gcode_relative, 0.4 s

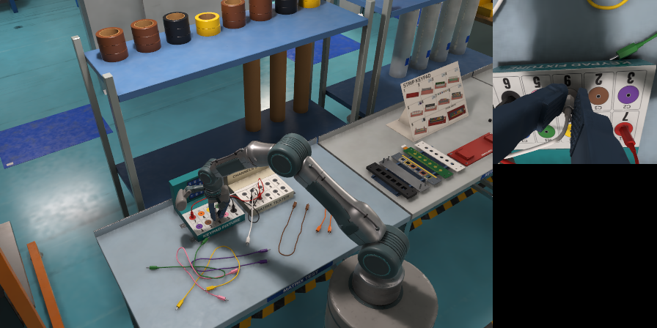R 657 239 65, 8 -3 -100, 38 93 1, 11. Base. Camera -483 817 1347, 65 -42 -63, -57 -82 -3

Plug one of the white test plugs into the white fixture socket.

G91 G1 X-0.8 Y0.0 Z-13.9 A0.0 B0.0 C0.0 S0.0
